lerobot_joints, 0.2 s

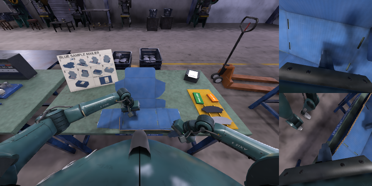R joints 6 59 -41 123 -120 60 -97, 309 -179 29, 10 45 -89, 59 69 41, 0. L joints 50 23 -73 85 -118 73 -124, 453 31 17, 1 -26 -96, 0 97 -26, 0. Torso joints 475. Base. Head 0 46. Camera 109 0 584, 70 0 -72, 0 -100 0
{"right_j1.pos": 6.4, "right_j2.pos": 58.7, "right_j3.pos": -40.8, "right_j4.pos": 123.4, "right_j5.pos": -119.7, "right_j6.pos": 60.2, "right_j7.pos": -97.4, "right_grip.pos": 0, "left_j1.pos": 50.3, "left_j2.pos": 22.6, "left_j3.pos": -73.0, "left_j4.pos": 85.0, "left_j5.pos": -118.1, "left_j6.pos": 73.4, "left_j7.pos": -123.5, "left_grip.pos": 0, "t1.pos": 475.1, "forward.pos": 0.0, "left.pos": 0.0, "turn_left.pos": 0.0, "pan.pos": 0.1, "tilt.pos": 45.9}

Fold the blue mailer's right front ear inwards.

{"right_j1.pos": 15.5, "right_j2.pos": 52.9, "right_j3.pos": -40.4, "right_j4.pos": 118.2, "right_j5.pos": -116.7, "right_j6.pos": 68.7, "right_j7.pos": -93.3, "right_grip.pos": 0, "left_j1.pos": 49.6, "left_j2.pos": 21.9, "left_j3.pos": -73.4, "left_j4.pos": 82.9, "left_j5.pos": -118.4, "left_j6.pos": 72.1, "left_j7.pos": -124.6, "left_grip.pos": 0, "t1.pos": 474.8, "forward.pos": 0.0, "left.pos": 0.0, "turn_left.pos": 0.0, "pan.pos": 0.0, "tilt.pos": 45.9}
